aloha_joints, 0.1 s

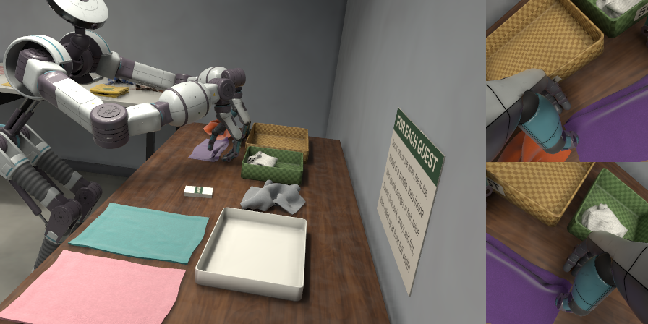R joints 109 35 -66 91 67 -97 51, 795 -118 837, -44 0 -90, 90 -1 -44, 48, tips 21 24 153, 30 92 154, 6 92 154. L joints 105 33 -61 91 64 -100 48, 797 116 839, -44 0 -90, -90 1 44, 48, tips 21 -24 153, 29 -92 155, 6 -94 154. Torso joints 291. Base. Camera 1075 -1801 1402, -10 94 -33, 99 14 9
[1.835, 0.573, -1.056, 1.583, 1.114, -1.750, 0.841, 0.41, 0.021, -0.024, 0.153, 0.029, -0.092, 0.155, 0.006, -0.094, 0.154, 1.894, 0.604, -1.152, 1.592, 1.171, -1.699, 0.885, 0.40, 0.021, 0.024, 0.153, 0.030, 0.092, 0.154, 0.006, 0.092, 0.154, 0.291, 0.000, 0.000, 0.000]

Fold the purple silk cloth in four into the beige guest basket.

[1.844, 0.567, -1.054, 1.567, 1.116, -1.752, 0.831, 0.48, 0.021, -0.021, 0.153, 0.029, -0.095, 0.155, 0.006, -0.101, 0.155, 1.902, 0.599, -1.149, 1.577, 1.173, -1.702, 0.874, 0.45, 0.021, 0.021, 0.153, 0.030, 0.095, 0.154, 0.006, 0.095, 0.154, 0.291, 0.000, 0.000, 0.000]
